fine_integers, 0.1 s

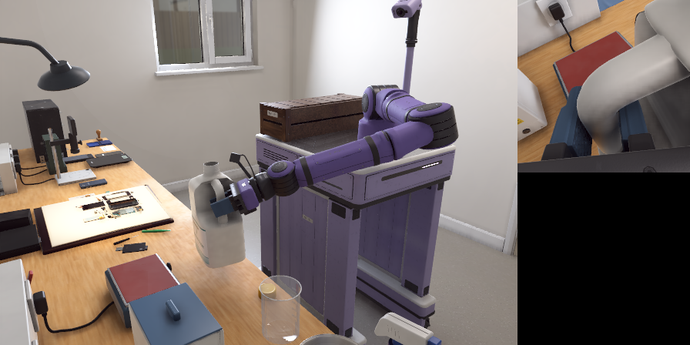R 383 -850 224, -36 -87 -34, -92 39 -3, 24. Camera 1231 -1251 634, -80 50 -32, 54 84 -2
38308,-85008,22386,10909,-16803,8016,2414

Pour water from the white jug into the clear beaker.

40531,-82347,24554,11580,-16363,8575,0
